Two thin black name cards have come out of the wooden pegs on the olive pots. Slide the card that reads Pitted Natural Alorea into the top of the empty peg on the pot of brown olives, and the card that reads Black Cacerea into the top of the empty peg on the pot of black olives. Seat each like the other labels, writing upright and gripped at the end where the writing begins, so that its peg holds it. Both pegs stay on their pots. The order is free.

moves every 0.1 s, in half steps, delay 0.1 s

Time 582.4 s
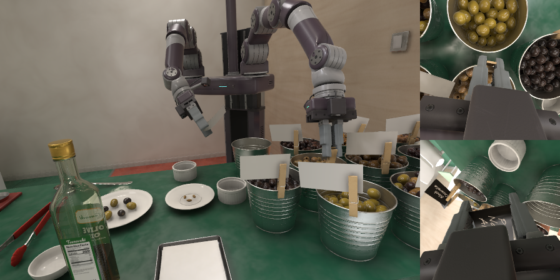C517 R494544422545568443515557580055e472460508 L568552373493592461401497510012e563460453

hold
hold
hold
hold
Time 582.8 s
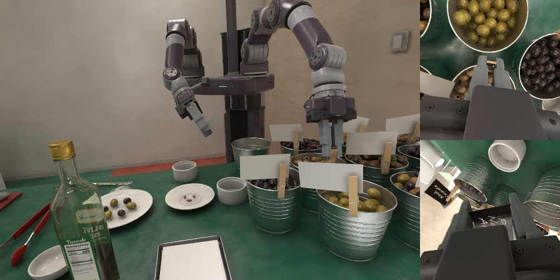C517 R494544422545568443515557580055e472460508 L568552373493592461401497510012e563460453

hold
hold
L499504504500500500514
hold
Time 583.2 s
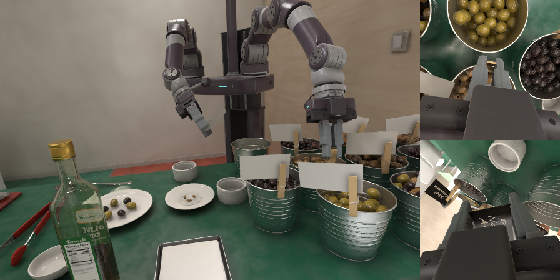C517 R494544422545568443515557580055e472460508 L568552373493592461401497510014e563460453

L500500503
hold
hold
hold
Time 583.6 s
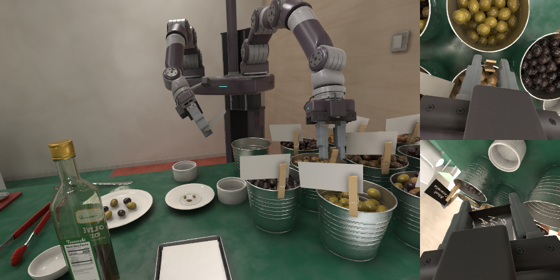C517 R494544422545568443515557580055e472460508 L568553373493592461401497510026e563460453

hold
hold
L499494502502500501500
L500488500504500501500
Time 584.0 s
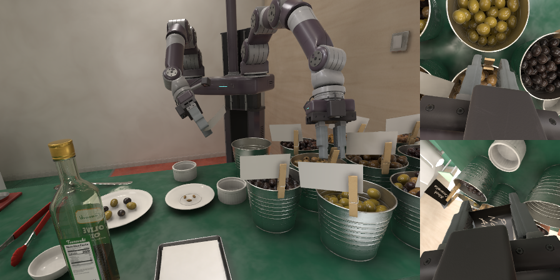C517 R494544422545568443515557580055e472460508 L568553374493592461401497510026e563460453

L501486498504500498500
L500488500504500498500
L499492502
hold
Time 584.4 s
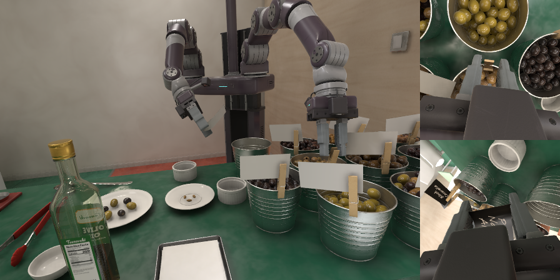C517 R494544422545568443515557580055e472460508 L568551373494593464401497510026e562460452

L500496503
L500496503500500500474
hold
hold
hold
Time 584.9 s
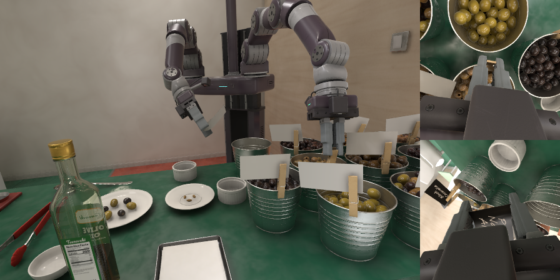C517 R494544422545568443515557580055e472460508 L568551373493593465401497510012e562460452

hold
hold
hold
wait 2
L499498504494500500500
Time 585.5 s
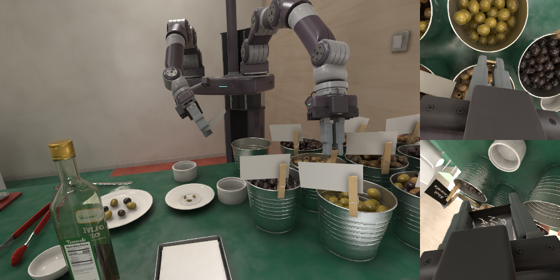C517 R494544422545568443515557580055e472460508 L568551373493593465401497510012e562460452

L499498507492500501500
L499500507
L499502504499500502500
hold
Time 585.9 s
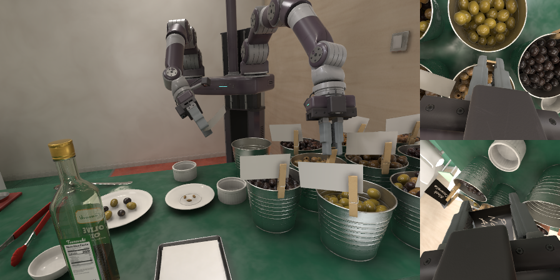C517 R494544422545568443515557580055e472460508 L568551373493592461401497510012e563459453

L500504503
hold
hold
hold
